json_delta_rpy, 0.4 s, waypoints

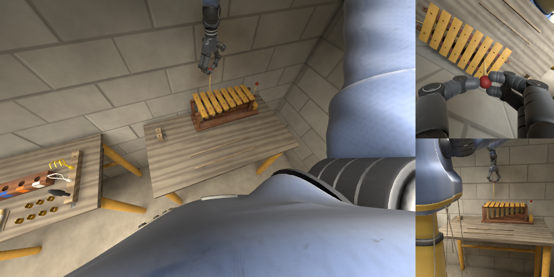R 842 -245 445, 0 1 -100, -56 83 1, 12, tips 0 -20 158, 15 16 160, -15 14 159. Base. Head -16 58. Camera 124 -25 925, 50 -14 -85, -28 -96 0

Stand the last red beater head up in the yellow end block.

{"arm": {"position": {"x": 9.1, "y": -154.5, "z": 9.9}, "rotation": {"roll": -0.4, "pitch": 0.1, "yaw": 0.0}, "grip": 0.00, "thumb": {"thumb_x": 0.0, "thumb_y": 6.7, "thumb_z": -3.3}, "index": {"index_x": 0.0, "index_y": -6.0, "index_z": -3.0}, "middle": {"middle_x": 0.0, "middle_y": -4.5, "middle_z": -2.0}}}
